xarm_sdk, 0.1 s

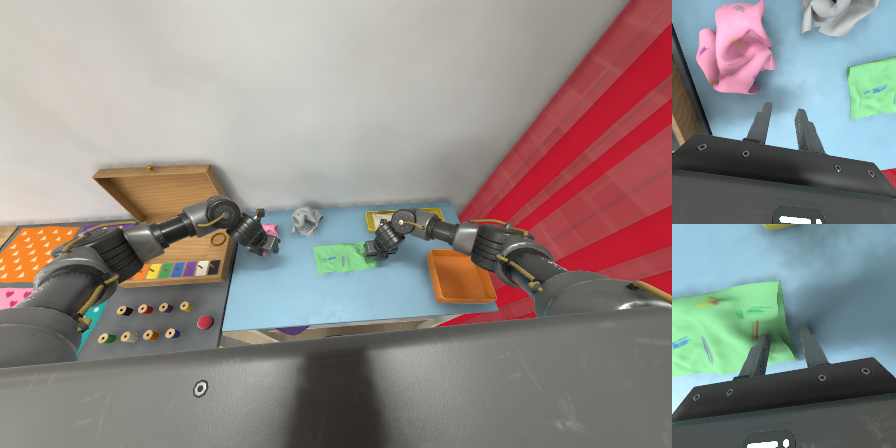R 487 -191 18, 13 8 -99, 6 -100 -7, 42. L 506 198 110, 21 -9 -97, -37 -93 1, 33. Base. Head -5 57. Camera 120 -6 839, 54 -5 -84, -9 -100 0
right.set_servo_cartesian([486.8, -190.7, 18.0, -176.1, -7.9, 2.9])
right.set_gripper_position(323)
left.set_servo_cartesian([505.5, 197.7, 110.4, 179.6, -12.9, -21.4])
left.set_gripper_position(256)
base.move(0.0, 0.0, 0.0)
head.move(-4.9, 57.0)

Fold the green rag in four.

right.set_servo_cartesian([487.4, -190.4, 16.5, -176.1, -8.0, 3.0])
left.set_servo_cartesian([505.6, 197.8, 110.3, 179.6, -12.9, -21.4])
head.move(-4.8, 57.0)
